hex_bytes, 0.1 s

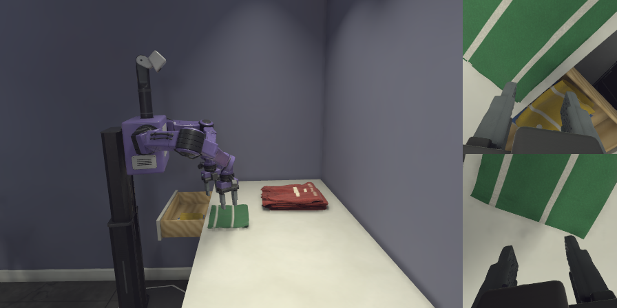R -29 534 1355, 3 100 1, 84 -3 53, 53. L -118 540 1560, 5 100 3, -85 5 -53, 50. Base. Camera 1456, -1 21 98, 100 3 0

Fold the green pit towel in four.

7AE8508208217F671C6FF88D87B8167E67F4721773800800800
